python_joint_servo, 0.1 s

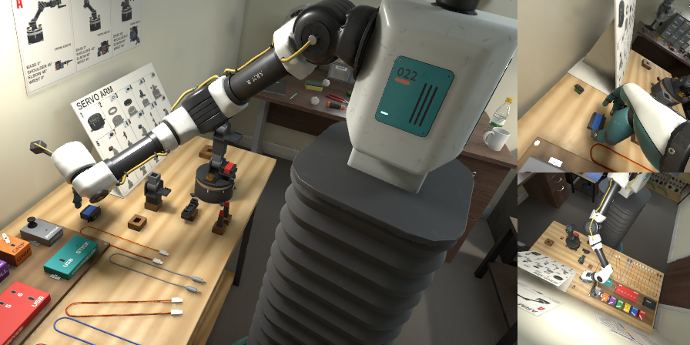R joints -7 44 64 20 -91 154, 165 -667 67, 6 -20 -98, -96 -28 0, 34, tips 15 13 124, 15 81 126, 6 43 74, -10 40 66, -21 40 59. Torso joints 450. Base. Camera 690 46 758, -76 -34 -55, -50 85 17
arm.servo_j([-0.117, 0.775, 1.112, 0.353, -1.590, 2.690])
arm.gripper.move(0.034)
arm.move_thumb(0.015, 0.013, 0.124)
arm.move_index(0.015, 0.081, 0.126)
arm.move_middle(0.006, 0.043, 0.074)
arm.move_ring(-0.010, 0.040, 0.066)
arm.move_little(-0.021, 0.040, 0.059)
torso.move(0.450)
base.move(0.000, 0.000, 0.000)

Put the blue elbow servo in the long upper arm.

arm.servo_j([-0.096, 0.759, 1.077, 0.332, -1.572, 2.674])
arm.move_ring(-0.010, 0.040, 0.065)
arm.move_little(-0.021, 0.040, 0.058)
